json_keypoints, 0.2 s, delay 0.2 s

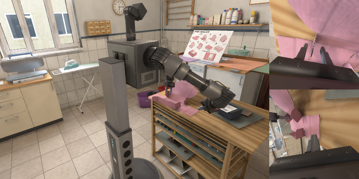R 505 -260 925, 11 75 -65, 23 -65 -72, 0. L 566 147 909, -11 0 -99, 7 -100 0, 44. Base. Camera -544 -895 1609, 51 76 -40, 82 -57 -6
{"right": {"points": [492.0, -350.7, 1003.3, 502.3, -253.7, 932.6, 506.9, -266.8, 918.2]}, "left": {"points": [579.3, 147.2, 1028.1, 568.1, 114.8, 908.7, 563.4, 178.5, 908.9]}, "base": [0.0, 0.0, 0.000]}

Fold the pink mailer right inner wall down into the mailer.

{"right": {"points": [492.0, -350.6, 1003.2, 502.3, -253.6, 932.5, 506.9, -266.7, 918.1]}, "left": {"points": [579.1, 146.4, 1028.0, 566.3, 135.9, 908.7, 564.8, 155.9, 908.8]}}
